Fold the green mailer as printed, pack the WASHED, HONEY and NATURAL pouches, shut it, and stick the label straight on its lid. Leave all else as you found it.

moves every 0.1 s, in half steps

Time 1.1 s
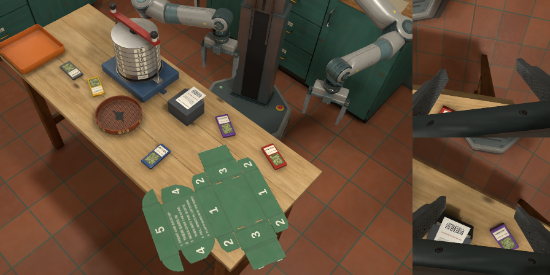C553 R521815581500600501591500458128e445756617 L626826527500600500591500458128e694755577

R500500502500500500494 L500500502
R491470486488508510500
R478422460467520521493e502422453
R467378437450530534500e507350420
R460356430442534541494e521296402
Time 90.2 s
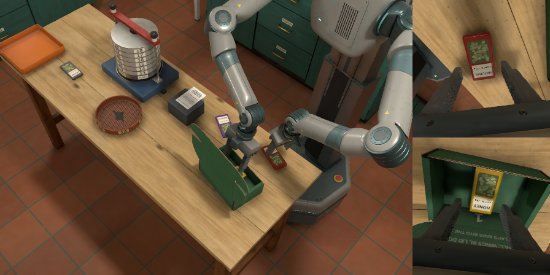C553 R531827467481597484564500423072e517727548 L578836492490597522409500459072e630726421

R466422609504440493500
R457446630504426493504
R455460640504416493500e416446650
R455462642501410494500e428444654
R455462629499408496500e442440645
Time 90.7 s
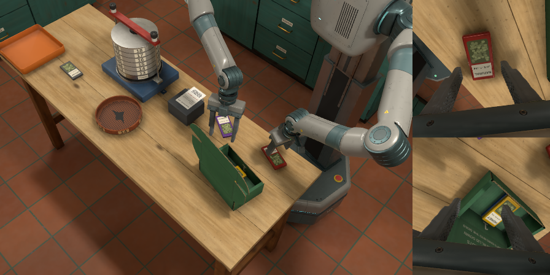C553 R522816491494598479593498464076e498712576 L578836492490597522409500459072e630726421

R456464619497408495500e458450636 Le500502498
R456462607495410497504
R455462603495410497500
R458464597494414499500
R470474571496438499500
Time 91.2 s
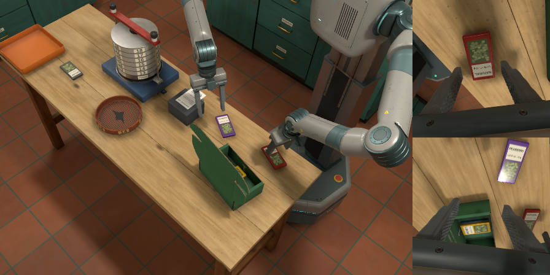C553 R511807517513597478593496536080e491704605 L578836492490597522409500459072e630726421

R488486538498466500500
hold
R502500500
hold
L502504502500500500503
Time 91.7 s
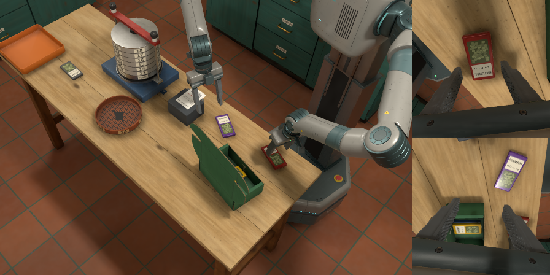C553 R510806520515597479590496544080e491704610 L578836492490597522409500459073e630726421

L499522504
L499544506500498500500
L498560508
L498564508500498500497
L499556506
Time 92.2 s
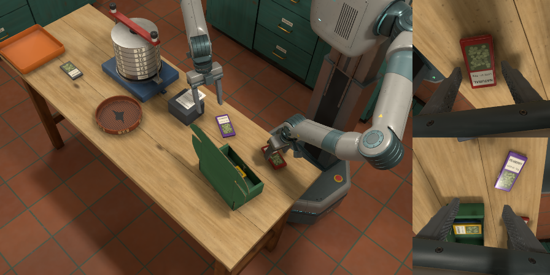C553 R510806520515597479590496544080e491704610 L578845493490597522409500458074e629733423

L501544504
L502528500
L502514500
hold
hold
L502500500500500500497
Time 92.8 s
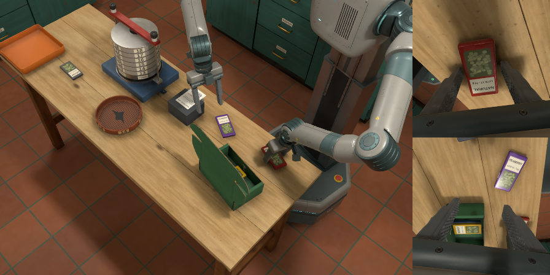C553 R510806520515597479590496544080e491704610 L578851493490597522409500458072e628737424

hold
hold
L502500500500500500497
hold
L500502500500500502497
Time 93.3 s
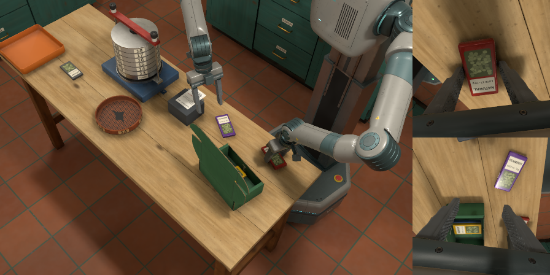C553 R510806520515597479590496544080e491704610 L578851493490597522409500458066e628737424

hold
L502502502500500500497
hold
L502500502500500500497
hold
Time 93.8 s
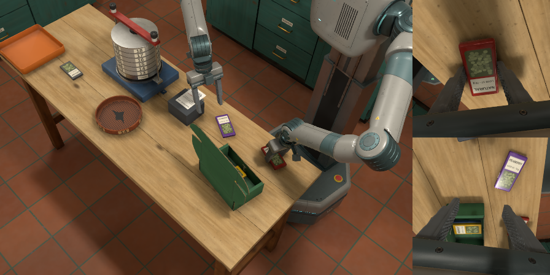C553 R510806520515597479590496544080e491704610 L578851493490597522409500458058e628737424

L502500500500500500497
hold
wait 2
L500502500500500500497
L500484500
L500448500
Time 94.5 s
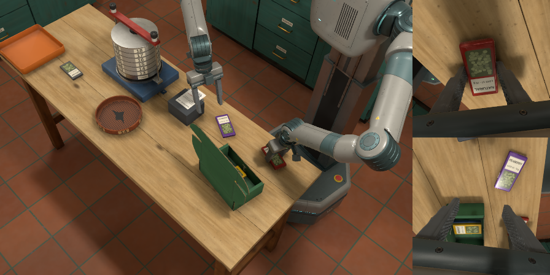C553 R510806520515597479590496544080e491704610 L578850493490597522409500458055e628737424

L502412502e506440483
L502392502e506426481
L502388502e506422483
L502390502e508420483
L502406502
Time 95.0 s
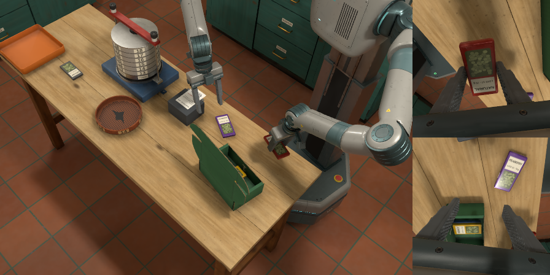C553 R510806520515597479590496544080e491704610 L577829493490597522409500458055e630722420

L503442503
hold
L502496500
hold
hold
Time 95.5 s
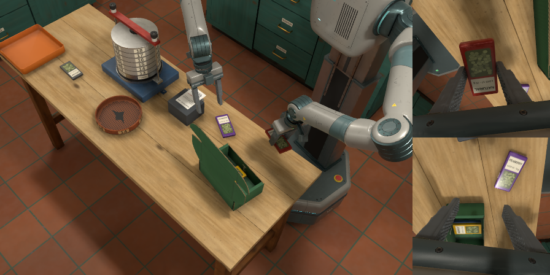C553 R510806520515597479590496544080e491704610 L578821493490597522409500458055e631717419

L469500483497466497500
L438500464493432492500
L415500449492404490500
L410500446492398492500e461514518
L408498445493396496500e459510520
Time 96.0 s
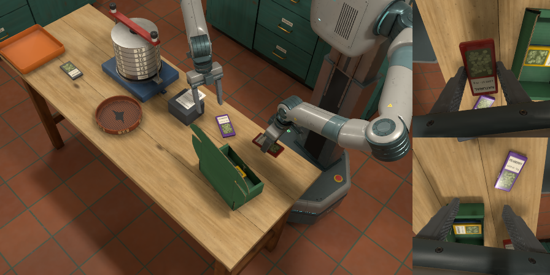C553 R510806520515597479590496544080e491704610 L567821487488598514433502426055e627719421

L408498445492396498500
L410498446495396503500
L410498446495396505500
L410498444496396509500
L410502446497400512500e457524528
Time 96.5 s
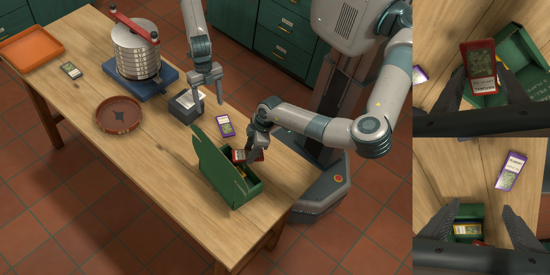C553 R510806520515597479590496544080e491704610 L547821474483599498504499400055e618723426

L417524447497410512500
L430550456497426512500
L457570472498452508500
L478574487
L495572497
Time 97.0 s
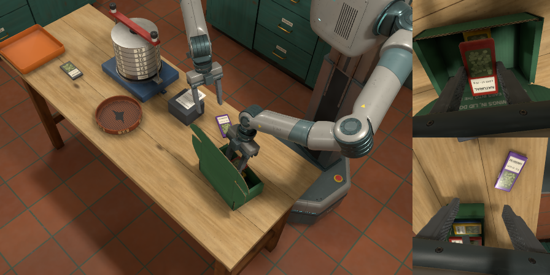C553 R510806520515597479590496544080e491704610 L531831465481597486558500419055e611733433

L502570500e497540516
L504558501e497534514
L502544502e495522511
L504526501
L502512500500500502517
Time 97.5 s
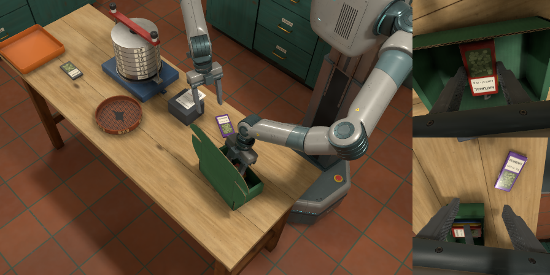C553 R510806520515597479590496544080e491704610 L531842465481597486558500419055e610740435

hold
hold
hold
L502498500
L502488500
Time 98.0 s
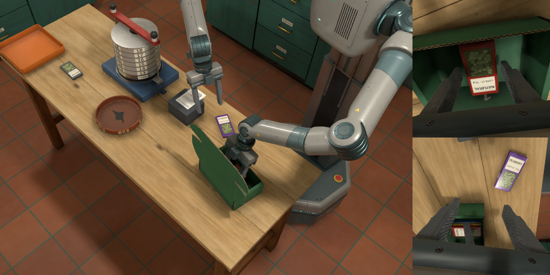C553 R510806520515597479590496544080e491704610 L531843464480597486558500419072e610740435

L502468500
L505424497500504500500
L514388493500512498500e520428465
L545380473501540496500e553408444
L578396453501568494503e591408430
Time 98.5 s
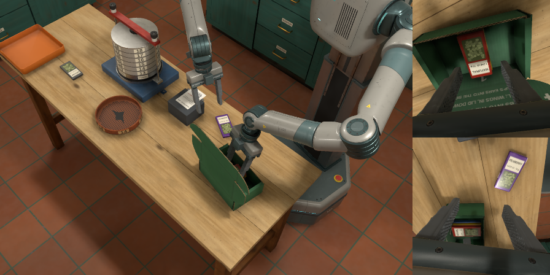C553 R510806520515597479590496544080e491704610 L535824462479597488547499412072e614729430

L600422436501588494500e619406425
R502500498 L605440431503596495504e622418437
R500498473502512498500 L590448425507590495500e609420452
R495494439506530493500 L568452421511578496500e596442466
R489490408506544489500 L544450411515566497500e575460477
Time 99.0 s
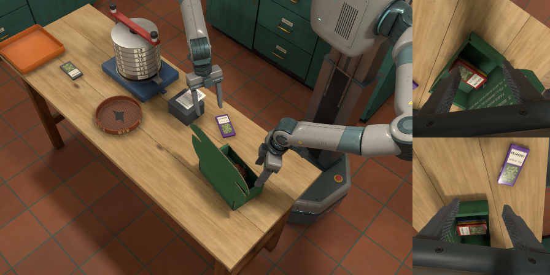C553 R510805516515597479592494538080e491704607 L553811448480598504489502401078e639711417

R473490388509558488500 L512452398519548496500
R455492380511566486500 L477456389522526494500
R427498382511572486500e526524389 L431470393520490492503
R412502397509568486500e528528400 L403488411517464489500e403520530
R431504434506548491500 L420498446508462492500
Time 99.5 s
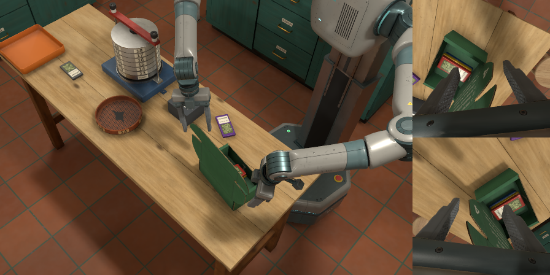C553 R497804489516597480597481486080e496707584 L544804423485596522482519404081e637712417

L454500476
R491500496
hold
hold
L500502502500500500500
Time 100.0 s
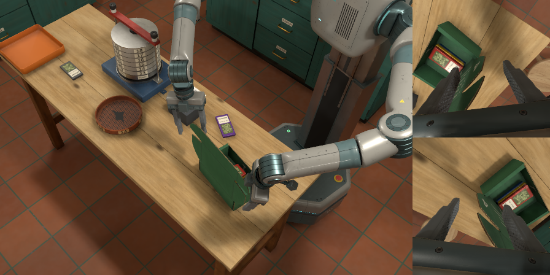C553 R494804487515597479596480480080e497709580 L541804422485597521488519403081e631712419

L500502502
hold
hold
hold
hold
R517504477 L484504525
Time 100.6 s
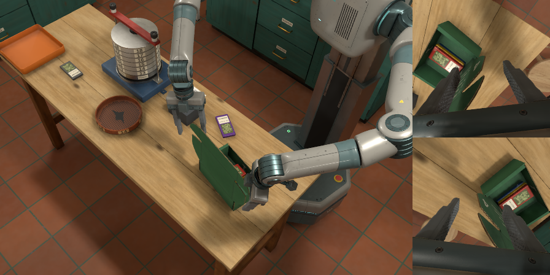C553 R494804487515597479596481480080e497709580 L541804422485597521488519403081e631712419

R535508452 L467508550
R550512431 L452512569
R547512433500502500500e531512431 L453512567500496500500e450504522
R533508454501516496500 L469508547503482497500e464496517
R514504483503534495493 L489504522506466493492
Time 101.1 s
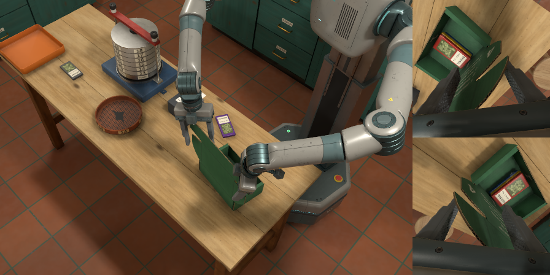C553 R502806475516597479595480478080e502711568 L532806433485597521491520402081e623713423

R502500502506546491500 L502500502506454491500
R498500510508550490493 L507500497508450490493
R502500509506550489500 L508500500508450490500
R508500508506548489500e498486500 L511500505508450490500
R514500509506548489500 L512500511506452489500
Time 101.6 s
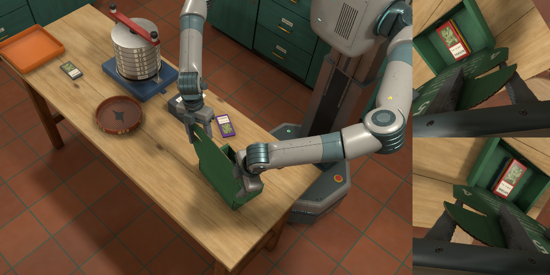C553 R502806475515597479582476448066e502709568 L533806433485597521524524406066e623712422

R516500510508546490496e498490498 L512500513506452489496e502486498
R517500506508544492500e503490495 L509500516506456489500
R518500502508542492500e504490491 L506500520506458491500e494488501
R521500498506540491500e507488487 L503500523506460491500e497490503
R522500494506538491500 L501500525506462493500
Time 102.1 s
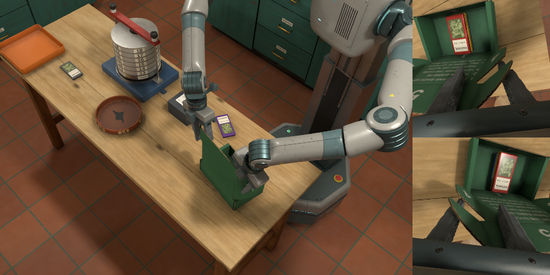C553 R506806476515597479556474421062e502706568 L535806436485597521558525423062e624709422

R523500489504532493500 L496500526506468493500
R526500483503524495497 L492500529505476495500
R527502481503520497500 L489500530503482497500
R525500479503516497500 L487500532503486497497
R521500478500508498500 L485500530
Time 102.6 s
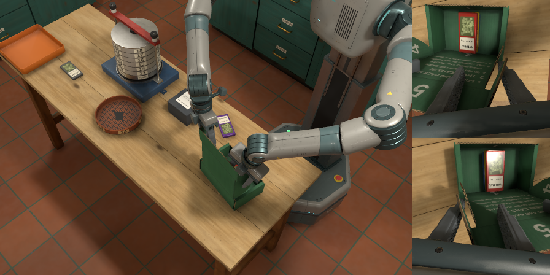C553 R510806473515597480539475411060e504704564 L533806441485597520572525436061e622707423

R519500478 L484500527502500500497
R517500479498496500500 L482500525500504502500
R516502483496488501496 L487500522499512504500
R513500507490458508500e494504509 L510500510495540511500e510500494
R511498533484426515505e477504538 L535498499492574519505
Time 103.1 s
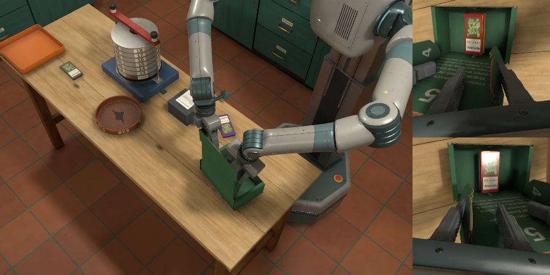C553 R512806470515597479545475414056e505705562 L531806445485597521568525431059e619708424

R505496554478404518500e465504566 L552496485490596528500
R494496564473396519509e457518587 L559496474491604533509
R487500561469396518500e459526587 L553500471490604535500
R483500551469396520510 L544500469490604535510
R480504545469398522500 L535504469488604536500
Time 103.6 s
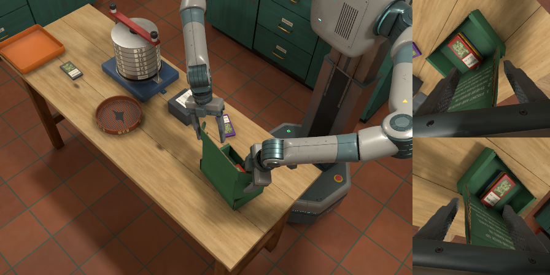C553 R511805482519594473593474474083e497708578 L542805440480594526497526403083e635712418

R477506542468398524508e478540571 L530506464488602538508
R464508541470398526500e484540566 L526510455486602538500
R453512539471402529504e489540553 L519512443484598537503
R428512519476422524500e496542526 L493512429485580530500
R415510498482444517460e504538499 L470508422489556522461
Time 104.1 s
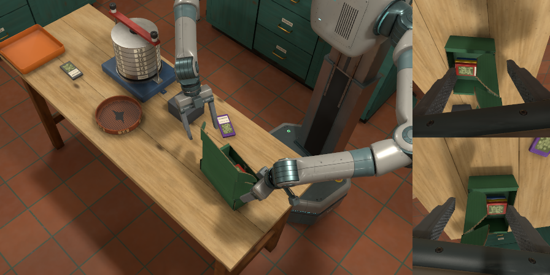C553 R502807490523592468588494547095e494717591 L546807428477592532428506431094e643720416

R433506489490470510500 L467506444493530513500
R465504492495486505500 L480502471
hold
R504498499 L501498504
R519500480 L489500524
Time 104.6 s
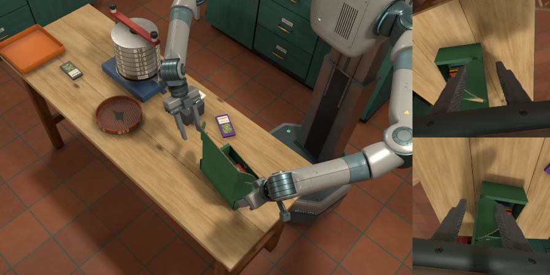C553 R494808488524591467581500559055e494720590 L542807421476591533419500441055e638722418

R534502458500500500503 L472502545500500500503
R549502443 L461502565
R554500442500500500510 L462500570500500500508e465494511
R553498446 L465500568
R546498449500500502496e519496449 L464498560498500500496
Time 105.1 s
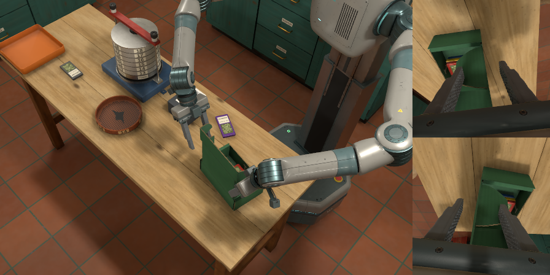C553 R502808479525591467581500559066e498721580 L536808431476591533419500441066e632721420

R535500454e518496453 L467500550500500500500
R527500459500502500472 L469500540500500500474
R516500465 L471500529
R509500469498502500473 L471498518500500502473
R503500478498500500500 L479498510
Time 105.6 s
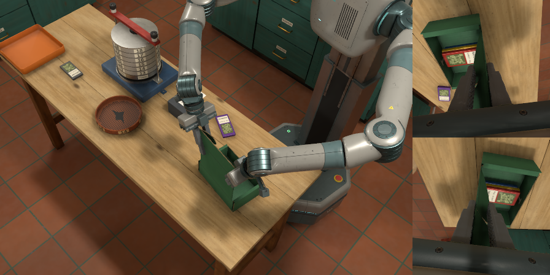C553 R507808469524591467581500559011e501721572 L528808440477592533419500441010e626722422

hold
R502500498500500500497 L497500503500500500497
hold
hold
hold
hold
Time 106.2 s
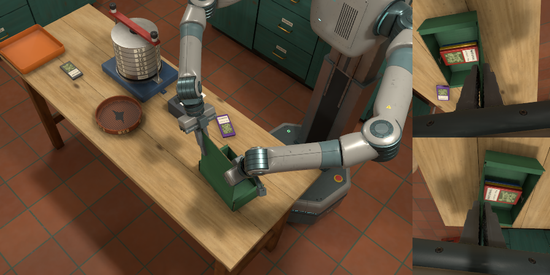C553 R507808467524591467581500559007e502721570 L527808441477592533419500442008e624722423

R515504505488500518500 L512504509488498516500
R530504511477500532505e478448534 L527508516476498534504
R543508518471500541500e478428534 L538510525470498543500e596474462
R542508522473500537497e487436522 L538514525473500539500e578476472
R538510523477500530496e492464517 L530510521478500534496e557482482
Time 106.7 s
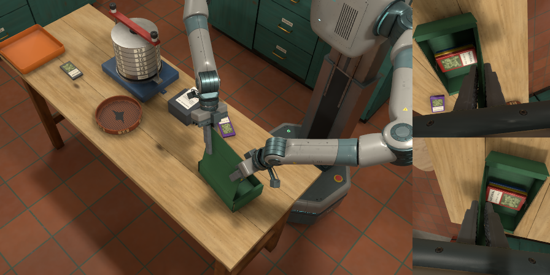C553 R512809469505589455579525557010e498711576 L532809444458589519422475443013e638718417

R532514523478498528500e491508525 L526512522479502530500e533494491
R530514521478498528500e489558543 L526514522479500530500e557538490
R532516521475498531500e490606557 L525516524478500534500e575578496
R533520519472500533500e499636563 L528520522478500536500e589616503
R531522517472500537500e511652562 L526522520475500540500
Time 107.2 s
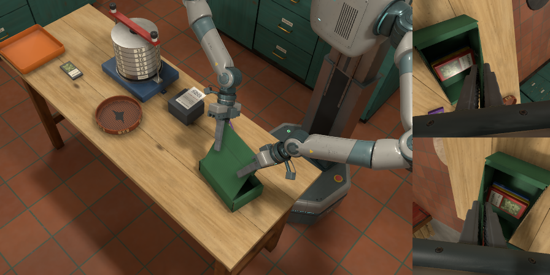C553 R519812474486579440569551551009e496724585 L538812448439579505430449450009e652727415

R527526516469500538500e521646554 L524526520473500541504
R527530518468500542500 L524530520472500543500
R525530518472502535500 L522530519477500538497
R515520514492502510500 L516518512495498511500
R505504507514502481536 L507504504514498483533
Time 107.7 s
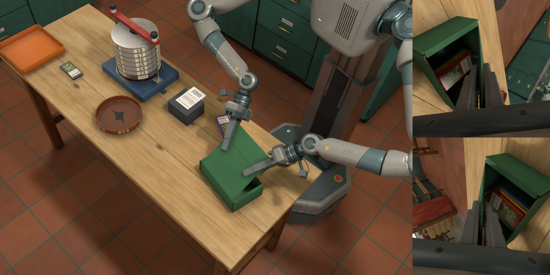C553 R525818478469560427554575539009e501749594 L543818452421561493446425461010e667749421

R494492501526500465500 L498492498524500464500
R490490498531500462540 L495488497527500459540
R493484496528500463521e479398467 L493482494527500461521
R493480496526500465530 L495480497526500465529
R496484499518500473500 L497484497518500475500
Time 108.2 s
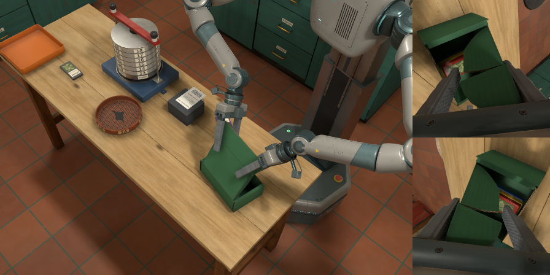C553 R523815477487579441570549551085e497731588 L542815451440580507429451449085e655730416

R498488502 L500488500509500486500
R505464526 L523462497
R509424553 L551422493e554446485
R512390578 L576388488e586424482
R514376585502498500495 L585378488500502500494
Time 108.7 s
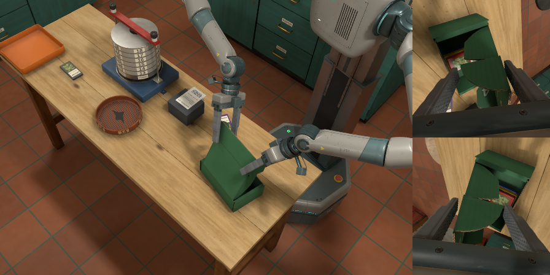C553 R524804483492582444573543553085e494720593 L548803449445583510427457447085e660719413

R512386574508480502500 L574386489497520493500
R510402557516458501486 L555402492493542486492
R505432532522440503500e505364505 L529430496490560481500
R499458512524434503500e514388474 L510458502490568479500
R499476496523432505490 L497476505491568477491
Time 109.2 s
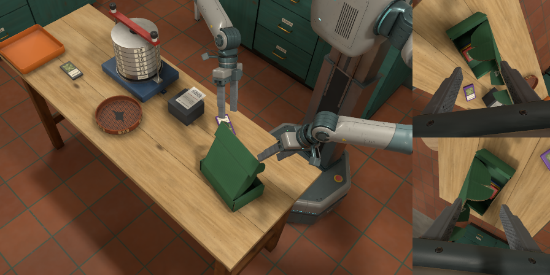C553 R525784494506588453553537576071e492695600 L559784448457588520411462473071e667705412

R496484491523430505500e510488455 L491484504491572477500
R498486489525424506500e505540450 L489484504489576477500
R498486491528418504492e508558436 L489484504487582477491
R495484493530410504500 L487482501485590474500
R492482492532402505491 L486480497484598472491
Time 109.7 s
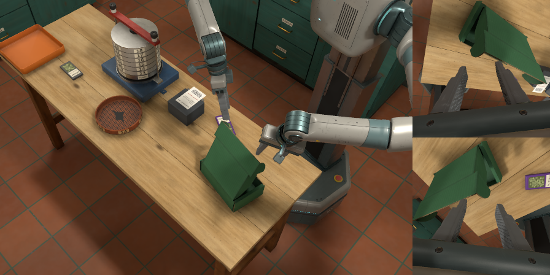C553 R524781492523595480500520598053e495698587 L556780448488595528407480530053e647700415

R490478490534394505500 L485478493482604469500e352474548
R488478489534398505500 L486478491484602470500
R491484494523428505500 L491484494488572479500
L497492497492538488500
R499498504503488503500
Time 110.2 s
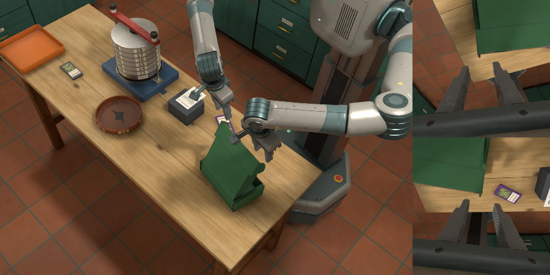C553 R522777490522596514442501582044e504699565 L553777446521597516441499581044e622696423

L502500502498502500500
hold
R502506502 L502506502
R511526506503502497500e502514492 L509524506503500497500
R520546512506504493500e502530492 L518544510506502491500
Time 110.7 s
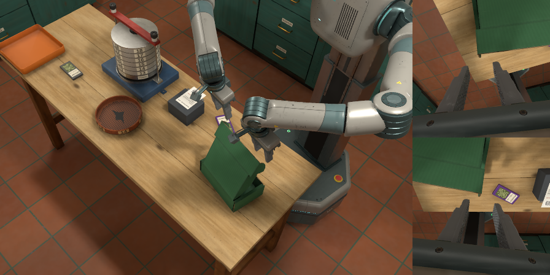C553 R522777490521597515441500581044e504699564 L553777446521597515442500581044e622697424

R527562516508504490500e505540489 L524562513508504490500
R527566516508504490500 L522568513509504488500e487542505
R522568511506502489500 L516568510506502489500
R516564510506502491500 L511562506506502491500
R509548506 L507546504
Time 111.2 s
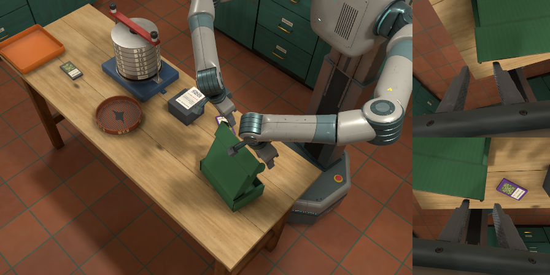C553 R527791492530593520443500582044e505708562 L558791448530593520443500582044e619706425

R503524505500500498460 L503524503500502498460
R502506502500500500460 L502506500500500500460
R502500502500500500460 L502500502500500502471
R502500502500500500489 L502500502
R503504503497500503500 L503504503497500503500
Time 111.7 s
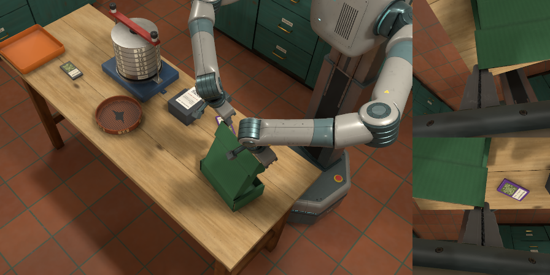C553 R528794493531593521444500583002e506711561 L558794448531593521444500583002e618708425

R519522514489502514500 L520522512488500516500
R537542527480502528500 L538542525480498528500
R552562536471502541500 L552564534473498541500
R557576539467500546500 L555578537469498549500e592510463
R554584536465500548500 L552588534469498550500
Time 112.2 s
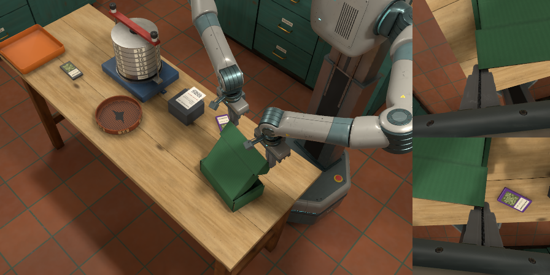C553 R535803497509599507444500583002e502708568 L565803453510599506443501582002e632708419

R547588531465500546500 L547592531471500551500
R539588527466502544500 L537594527471500549500
R532590521466502542500 L530594523471500547500
R527592518466500542500 L523596517471498547500
R518594512466500544500 L515598514471498549500
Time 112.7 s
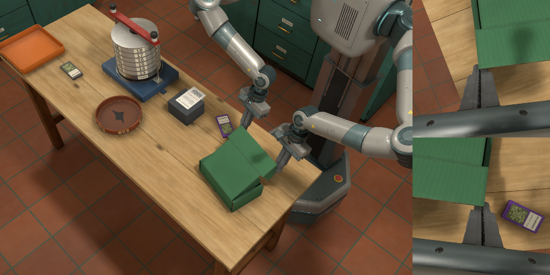C553 R542823503475595482445501583002e504717564 L572822458475595483443499582002e644722416

R513596507465500546500 L510600508471500551500
R506598499463500547500e552660487 L502604502470500553500
R499600496463500549500e558688517 L496604499468500554500
R495578495465500546500e555676537 L492582498469500549500
R491550494471500541500e551640540 L490552498472500543500
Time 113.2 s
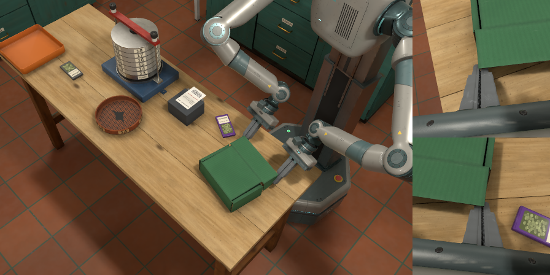C553 R543844502445574460444503583002e515751563 L573843458443574464444497583002e653751423

R489524494476500536500e541602536 L489526495476500536500
R491516494479500530500e536582530 L489518495479500530500
R493510496487500524500e527562526 L493512496483500521500
Re518542520 L496506499489498512500
R498500500500500508500e511526517 L498502500493498505500
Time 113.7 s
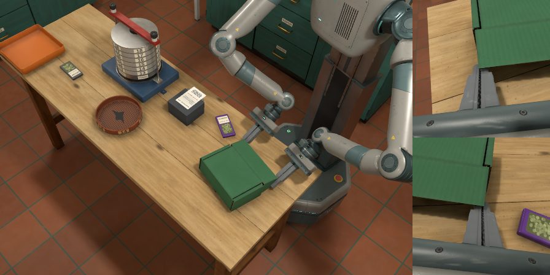C553 R541848501432555452443503582002e522768570 L571847457430555455445498583002e655762428

R500500502e507518514 L500502500494498501500
R500502502503502505500e508514508 L500504500494498499500
R500504502503502507500 L498504500494498499500
R498506502503502507500 L498508500494498501500
R496508499 L495510497494498501500
